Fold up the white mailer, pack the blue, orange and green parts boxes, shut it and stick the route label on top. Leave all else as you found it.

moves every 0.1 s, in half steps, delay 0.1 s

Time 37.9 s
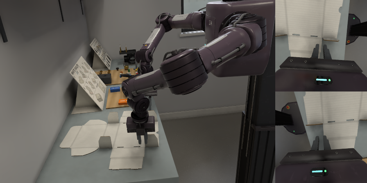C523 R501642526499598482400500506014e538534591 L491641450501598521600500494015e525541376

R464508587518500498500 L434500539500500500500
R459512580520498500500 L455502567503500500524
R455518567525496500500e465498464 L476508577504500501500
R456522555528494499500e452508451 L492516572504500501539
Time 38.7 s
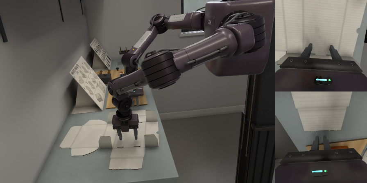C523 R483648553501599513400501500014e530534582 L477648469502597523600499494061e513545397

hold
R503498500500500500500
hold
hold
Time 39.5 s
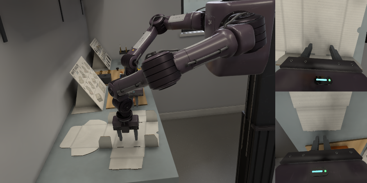C523 R483649553501599514400501500014e529534581 L477648468502597524600500494061e514546397

hold
hold
R500510494 L500514497
R500520492e491526486 L497528494
R500520492e496530490 L499528496
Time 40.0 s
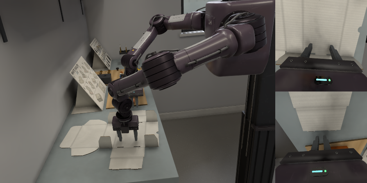C523 R483650553501599514400500500014e528535580 L476650468502597524600500494061e514546397

R501514493e498524493 L501518499
R501508490 L501520499
R498504484
R495502482
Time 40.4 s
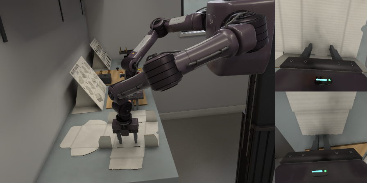C523 R483653551500599514400500501014e528539579 L476652468502597524600500494060e513548399

R495502482
R498500487499500507500
R500500489499500516500
R500498489499498518500 L501520499
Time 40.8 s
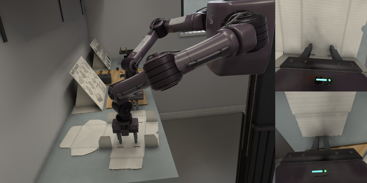C523 R483653550498599515400498501014e528539579 L476652468502597523600500494060e513548399

R500498489499500518500
R501500490496514513500
R503500489493526507500
R500500489493518502500
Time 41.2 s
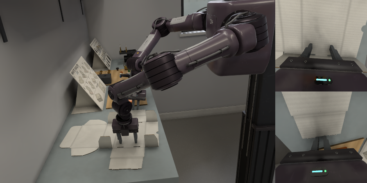C523 R483652550486598516401485505014e531539583 L476652468502597523600500494060e513548399

R500496489491504497500
R498490487490498496500
R498484487489498497500
R498480484484498499500
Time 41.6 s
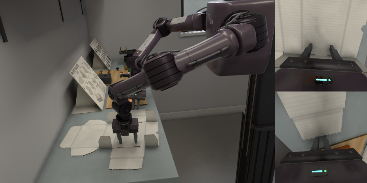C523 R483651550488598513402487513014e532539585 L476652468502597523600500494060e513548399

R498478482483494498500
R497474475486490495500
R497472469491488492500
R496470463494492492500
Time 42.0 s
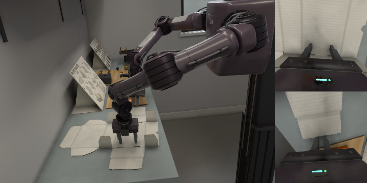C523 R483647549491599503401490510014e535537588 L476652468502597523600500494060e513548399

R496472458494496492500e478486479
R496478455496498490500
R496488455497500492500
R496498460497500494500
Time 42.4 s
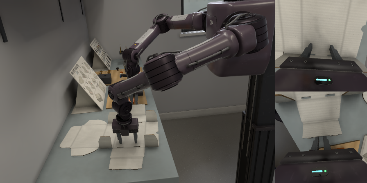C523 R483641542498600501400498506014e531534584 L476652468502597523600500494060e513548399

R498508465
R500524475
R500536486
R500542494
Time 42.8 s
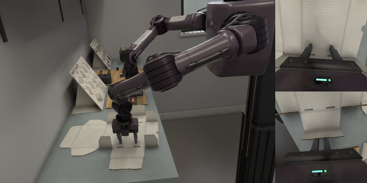C523 R482643535500600500400500506014e528536580 L476652468502597524600500494060e513548399

R504548499
R503558500
R499540496
R497512492
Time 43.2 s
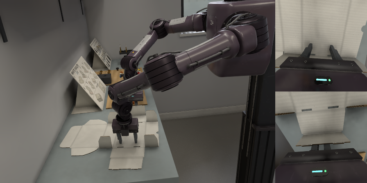C523 R482651535501600500400501506014e527541577 L476652468502597524600500493060e513548399

R500504489
R500502486
hold
R500498486
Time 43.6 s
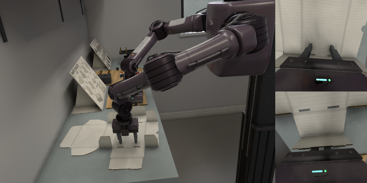C523 R482653534500600500400500507014e526542576 L476652468502597523600500493060e513548399

R500494486
R500488486493500502500
R500482483487500502500
R500476480483498500500
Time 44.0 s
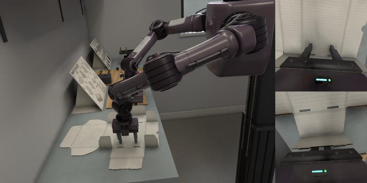C523 R482652534500600498400500507014e527542577 L476652468502597523600500493060e513548399

R500470477483498500500e512486520
R499466472484500502500e510484515
R498466468487500502500
R498468462492498500500
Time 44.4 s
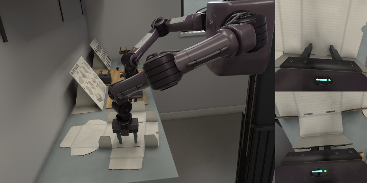C523 R482645532499599489400500507014e530539582 L476652468502597523600500493060e513548399

R498472459
R498478459
R498484470
R500494489
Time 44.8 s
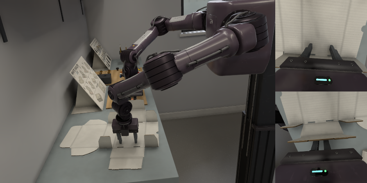C523 R482640525499599487400500506014e529537581 L476652468502597524600500493060e513547399

R500500503
R500500506
hold
hold
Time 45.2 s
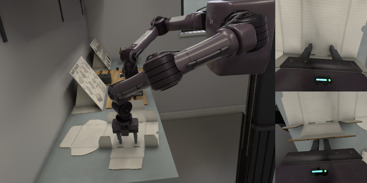C523 R482640525499599486400500506014e529537581 L476652468502597524600500493060e513547399

hold
R500482511497500500503
R502462527494500500511
R502440538492500500500
R502432535489500500525
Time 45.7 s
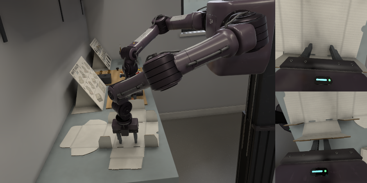C523 R482635528499599484400500506014e532535585 L476652468502597524600500493060e513547399

R497454486489500500500e509482511
R493484429489500500520e476498479 L501518499501500501503
R491500400490500499500e464510460 L501506499
R491504397492500500512 L504490499500500500511
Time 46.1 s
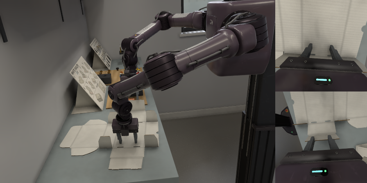C523 R481626526498597475400500506051e534531588 L476652468502597524600500493060e513548399

R495506398490500502500 L514466497
R497504400490500502512 L528448497500500503504
R499506402490500502500 L551462491497500506500
R498512401490500502509e466520440 L568482487496500507504
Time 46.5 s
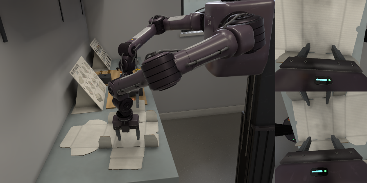C523 R479627503498595469400501506075e527535578 L478646467501597523600500493075e514545394

R496536415493500502500 L573494487496500507500
R494558434493500502500 L570498487496500507504e512496476
R498578465 L566500486494498506500
R500586492 L561498486492498506500
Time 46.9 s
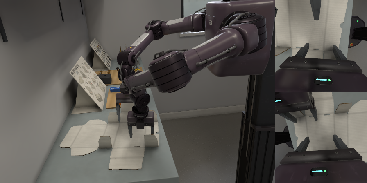C523 R478635484498593463400500506084e521542566 L494643464495598520600506493083e518543386

R503574503 L541500478485500505500
R504554504 L521502470477500503500
R500540503 L505502472477498500500
R501530501 L498500476483498500500
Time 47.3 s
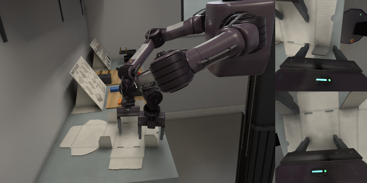C523 R478651482498593462400500506084e521551560 L503643459491599509599509493083e518543386

R501526501 L497500486490500502500
hold
L496502499499500499500
hold
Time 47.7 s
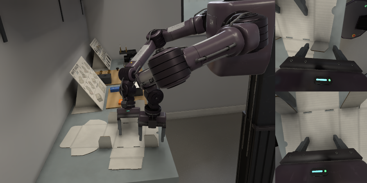C523 R478651482498592462400500506084e521552560 L503643455490600501599510493083e517542389

hold
hold
hold
L499500499
L496502499
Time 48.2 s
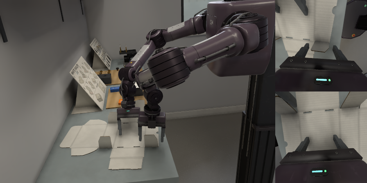C523 R478651482498592462400500506084e521552560 L502643456491600500599509493083e516542389

hold
hold
hold
R501526501 L489500500
L477500500
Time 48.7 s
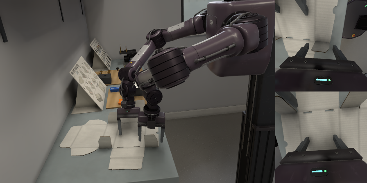C523 R478651482498592462400500506084e521552560 L502644456491600500599509493083e516543389

L477498500
L483496500
L483492500
L477488500
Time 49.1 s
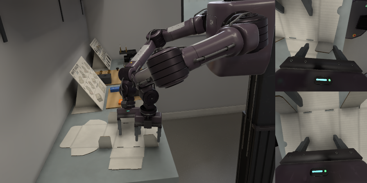C523 R478651482498592462400500506084e521552559 L498643456491600500599509493084e516542390

L473484502
L470480502
R499502499500500500500 L501502499500500500500
hold
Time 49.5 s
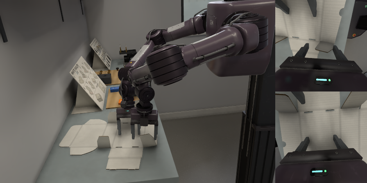C523 R477651482497592462400500507084e521552559 L494640456492600500599508493084e515540391

hold
R507502501
hold
hold
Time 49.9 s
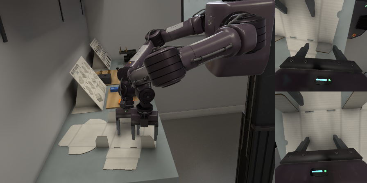C523 R476651482497592462400500507084e521551560 L495641456492600500599508493083e516541390

R504504501 L520502494500504500500
R506508503 L539506488501506501500
R510508501 L541512486500506503500
R517510500 L531514491
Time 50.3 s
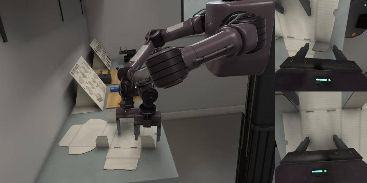C523 R476651482497592461400500507084e521552560 L500642454492600501599508491083e517542388

R523510500 L517510497500502500500
R524510501
R525510500
R524510501
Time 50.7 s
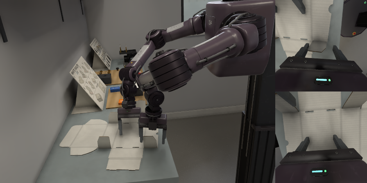C523 R479651482497592461400500507083e521552561 L504644453491600501599509488083e518543386

R516516501
R513522501
hold
hold
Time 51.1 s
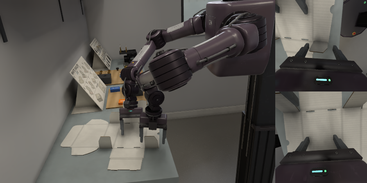C523 R480651481497592461400500507083e522552562 L504644453491600501599509489083e518543387

L484500502500498500500
L472498506
L473498505500498500500
L482496502
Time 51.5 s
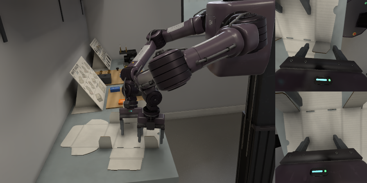C523 R480651481497592461400500507083e522552562 L501644454491600501599509489083e517543388

L487492502
L484486502
L477482500
L470478502
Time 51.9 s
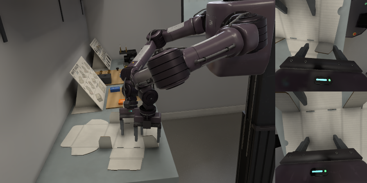C523 R480651481497592461400500507083e522552562 L498642454492600500599508490084e517542389

L466478503e494482503
L463480504e493482507
L472488503
hold
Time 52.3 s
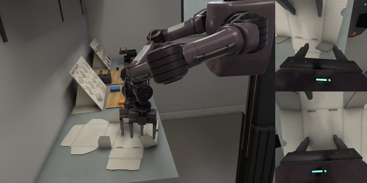C523 R480651481497592461400500508083e522552562 L493638455493600500599507490085e516539390

hold
hold
L484502499501502504500
L477500498501504504500
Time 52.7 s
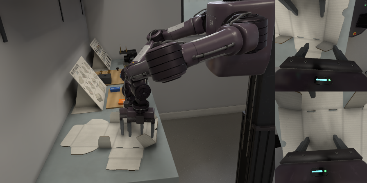C523 R480651481497592461400500508083e522552562 L492637455493600500599507490085e515538390

L472496501
L466496503
L463498504
L463500504
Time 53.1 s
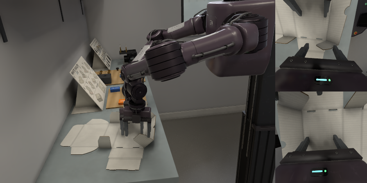C523 R480651481497592461400500508083e522552562 L487636455493600501599507488084e515538391

L463504504
L463506504
L468510505
L472510503
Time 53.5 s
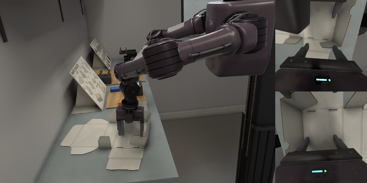C523 R480651481497592461400500508083e522552562 L480635456493600501599507488084e513537394

L476512502
L482512502500500500500
L489512500499500496500
L492512500500500494500
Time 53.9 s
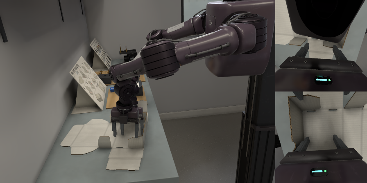C523 R480651481497592461400500508083e522552562 L475637457494600501599507488084e512538397

hold
hold
hold
R508500500504500499504 L497508497
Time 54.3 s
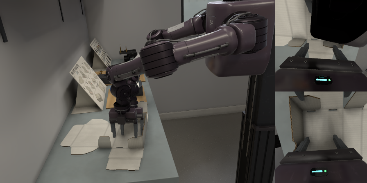C523 R480651481497592461400500508083e522552562 L474637457498600500599502488084e511539399

R506474497508502497509 L503508497
R496436490511504497500
R494410489514504497520e481444482
R520420488511504497500e486450489
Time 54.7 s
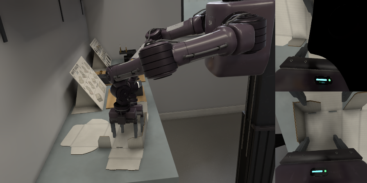C523 R480645481498594466400502509088e520549561 L474637457498600501599502488084e512539399

R544446489508504497505
R542498494
R523546497
R500568500
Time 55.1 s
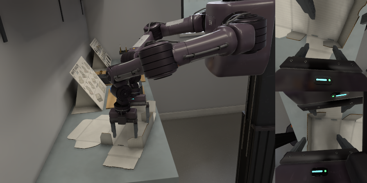C523 R487634478499596472401502512108e519543560 L475637457497600501599503488083e512539399

R483564503
R482556505
R486548503
R492538500
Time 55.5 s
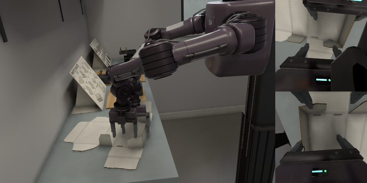C523 R485649479500596472401503512108e519550556 L474637457497600501599503488083e512539399

R497530500
R499528501
hold
hold
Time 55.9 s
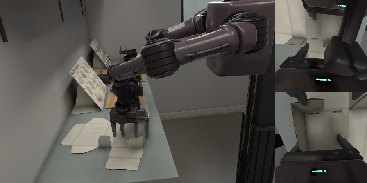C523 R484652478496596472401500512108e519552555 L475637457496600501599504488083e512539399

R500526503
L501508499
R500524503 L500490497
R500522503 L494472497
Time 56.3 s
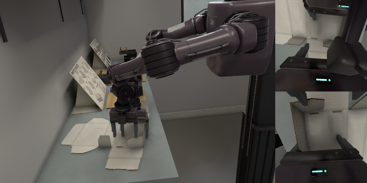C523 R484652478495596472401499513107e520552555 L475637457497600501599503488083e512539399

L463464504
L434472511500502500500e484482543
Re497504483 L415484516e481486565
L413496516500502500500
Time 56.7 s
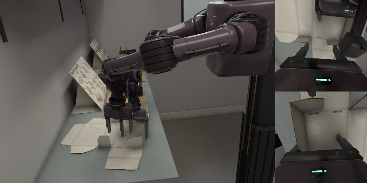C523 R483652478495596473401498513107e520552555 L467631458496600501599504487083e510535402

L428516511
L449536507499502501500
L475550503
L494556500
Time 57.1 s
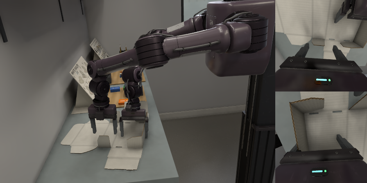C523 R483652478495596472401498513107e519551555 L451634461497600500599503486083e508538418

L500552497
L501540499
L500524500
hold
